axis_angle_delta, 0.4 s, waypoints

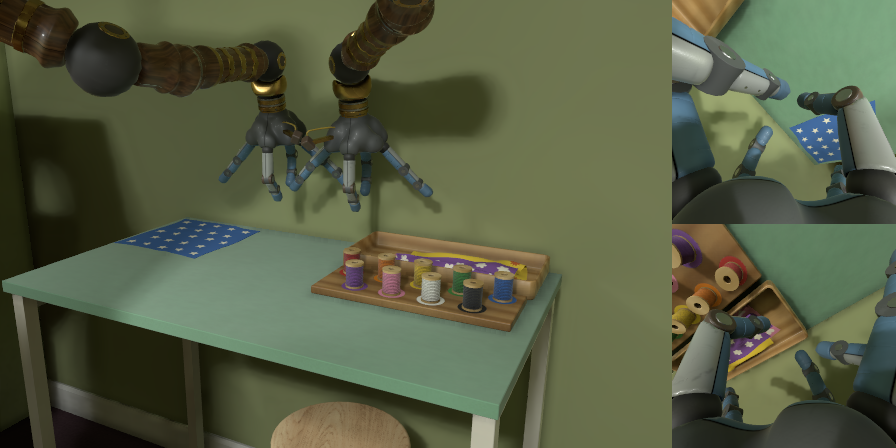R 785 -311 932, 20 0 -98, 96 18 20, 60, tips 0 -40 179, 146 0 157, 0 39 178, -144 0 160. L 786 -120 933, 21 0 -98, -96 -18 -21, 59, tips 0 39 179, 146 0 157, 0 -40 179, -146 0 157. Base. Camera -409 -848 1232, 86 43 -27, 45 -89 0

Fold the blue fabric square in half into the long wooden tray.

right position: 0.0 14.9 -2.1; rotation: -0.02 0.99 -0.16 3.9; gripper: 6.1; thumb: 0.0 -0.1 0.0; index: 0.0 0.0 0.0; middle: 0.0 0.1 0.0; ring: -0.4 0.0 -0.4
left position: 0.5 14.9 -2.1; rotation: 0.01 0.97 -0.24 3.8; gripper: 6.1; thumb: 0.0 0.1 0.0; index: -0.1 0.0 0.1; middle: 0.0 -0.1 0.0; ring: 0.0 0.0 0.0
